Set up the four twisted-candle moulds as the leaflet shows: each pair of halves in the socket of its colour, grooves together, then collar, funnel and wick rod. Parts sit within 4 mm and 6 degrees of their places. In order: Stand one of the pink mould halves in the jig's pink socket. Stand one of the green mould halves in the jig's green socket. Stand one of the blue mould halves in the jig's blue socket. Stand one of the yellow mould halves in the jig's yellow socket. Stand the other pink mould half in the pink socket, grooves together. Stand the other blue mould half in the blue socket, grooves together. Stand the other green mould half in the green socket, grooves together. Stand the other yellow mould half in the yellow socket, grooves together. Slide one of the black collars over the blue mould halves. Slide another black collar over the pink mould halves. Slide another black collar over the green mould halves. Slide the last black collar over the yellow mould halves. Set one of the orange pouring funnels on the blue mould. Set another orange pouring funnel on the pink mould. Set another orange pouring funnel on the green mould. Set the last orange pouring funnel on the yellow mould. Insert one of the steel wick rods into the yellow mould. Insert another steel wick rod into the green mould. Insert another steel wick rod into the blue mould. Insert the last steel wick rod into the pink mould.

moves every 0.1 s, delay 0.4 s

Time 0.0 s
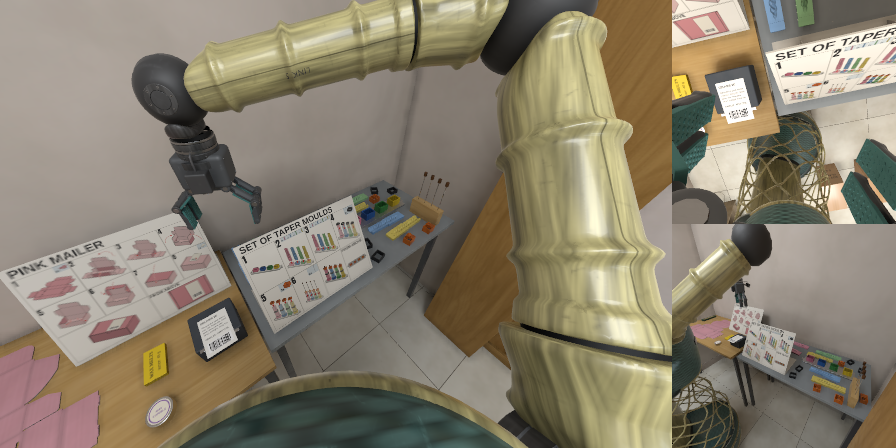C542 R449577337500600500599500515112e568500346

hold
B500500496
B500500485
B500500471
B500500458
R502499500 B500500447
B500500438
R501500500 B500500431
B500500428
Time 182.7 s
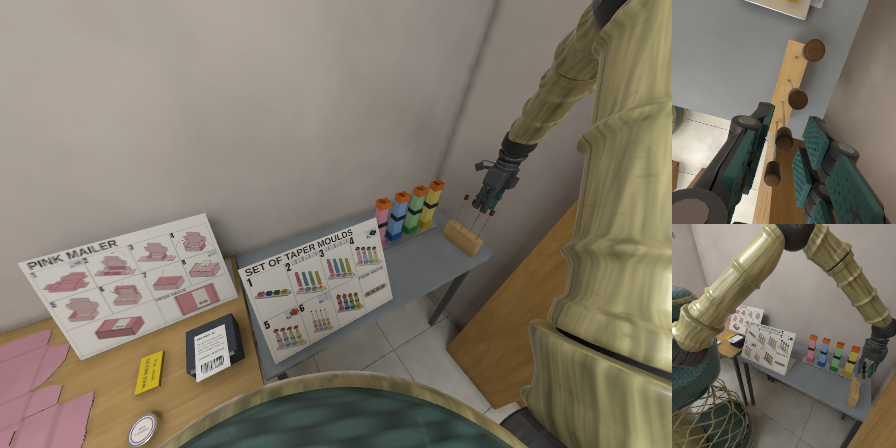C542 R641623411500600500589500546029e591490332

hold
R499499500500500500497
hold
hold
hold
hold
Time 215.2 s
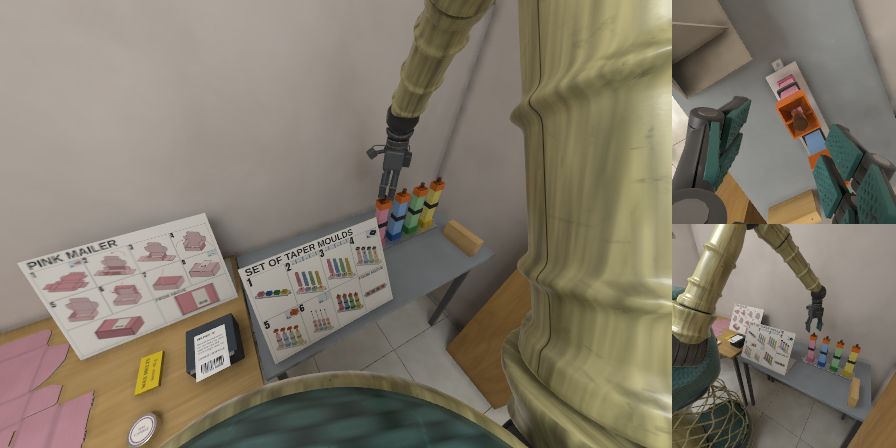C542 R550605409499600501531499595067e543470313

hold
hold
hold
R500499500
hold
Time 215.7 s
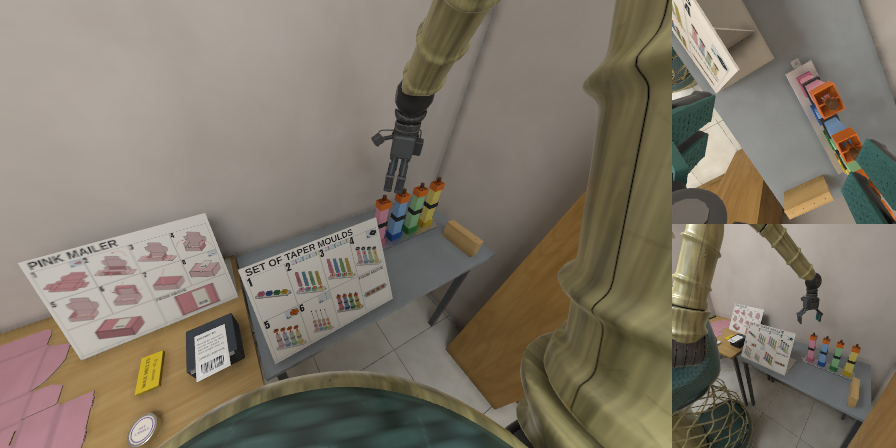C542 R550589396499600502531499595112e543461298

hold
hold
hold
hold
hold
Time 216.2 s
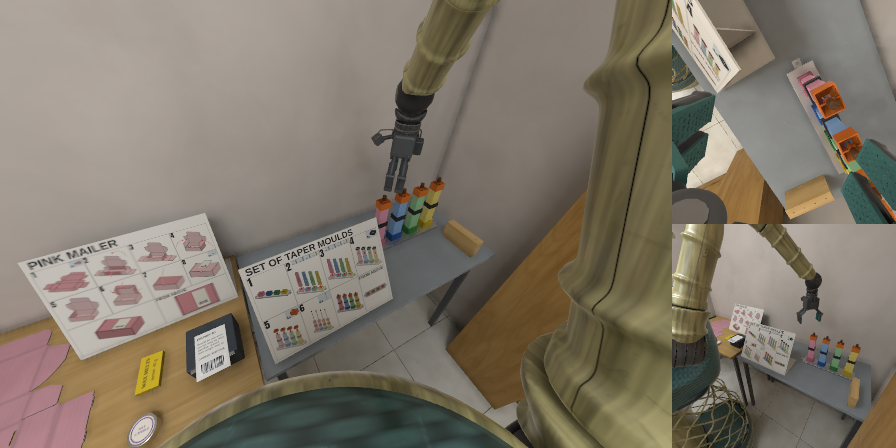C542 R551589396499600501531499595112e543461298

hold
hold
hold
hold
hold
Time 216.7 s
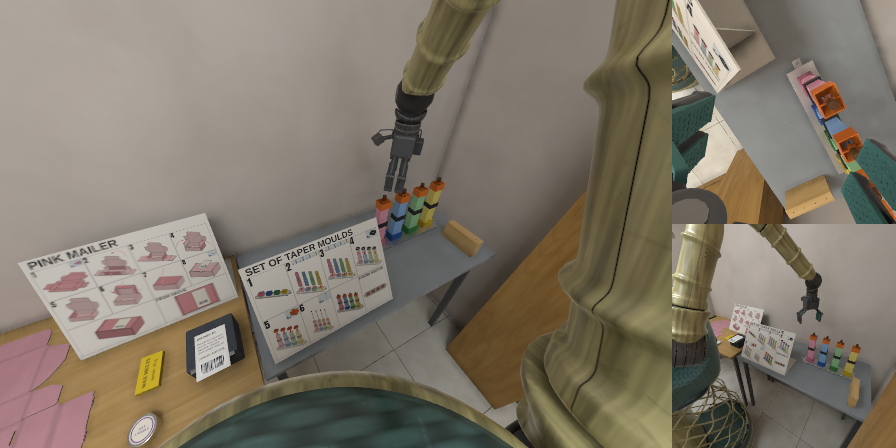C542 R551589396499600501531499595112e543461298

hold
hold
hold
hold
hold
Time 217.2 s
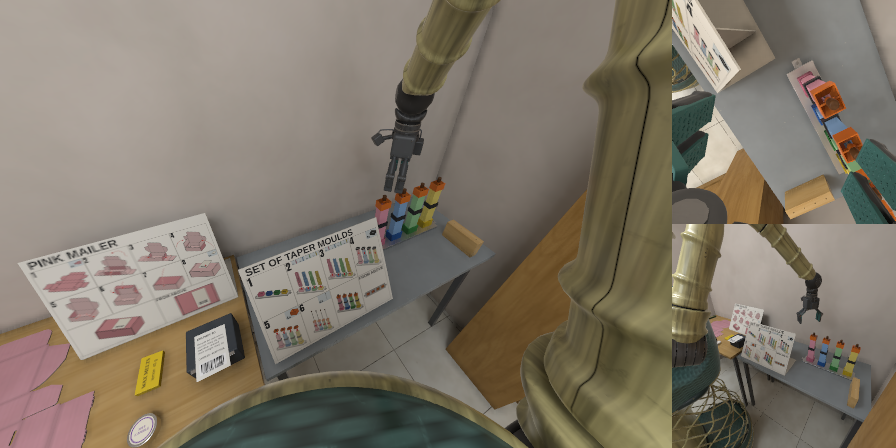C542 R551589396499600501531499595112e543461298

done
